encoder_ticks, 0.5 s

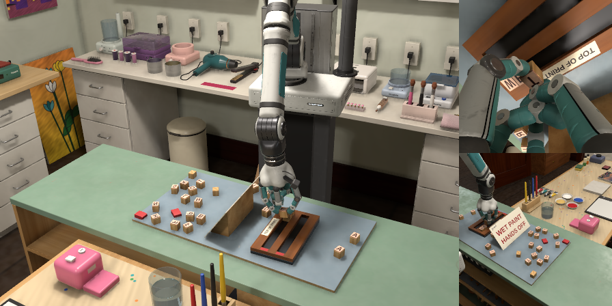R joints -11 38 109 14 31 95, 556 132 74, 1 13 -99, -10 -99 -13, 18, tips 0 -25 147, -14 4 119, 7 11 148, -7 11 148, 20 7 92. Torso joints 723. Base. Camera 1795 496 927, -82 -34 -46, -37 93 -4
1920,2484,3287,2210,2405,3126,18,0,-25,147,-14,4,119,7,11,148,-7,11,148,20,7,92,723,0,0,2048

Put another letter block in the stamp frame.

1917,2501,3284,2208,2389,3130,3,0,-17,144,-17,5,115,5,7,145,-5,6,145,20,7,93,723,0,0,2048
